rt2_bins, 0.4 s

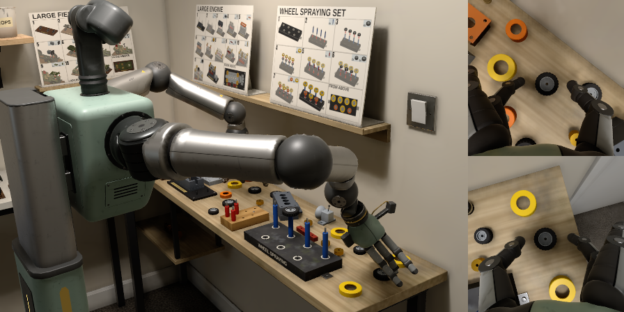R 575 -434 46, 48 -15 -87, -26 -97 2, 71, tips 0 -45 145, 23 102 130, 0 44 147, -23 101 131. L 673 241 41, 43 26 -86, 50 -87 -1, 71, tips 0 45 145, 23 -103 129, 0 -43 147, -23 -103 129. Base. Camera -371 -1229 718, 52 80 -31, 83 -56 -5

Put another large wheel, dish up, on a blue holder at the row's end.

0 128 129 118 128 128 128 124 128 132 128 128 128 128 128 124 128 128 128 128 128 128 128 128 128 128 110 128 128 128 128 128 128 128 128 128 128 128 128 128 128 128
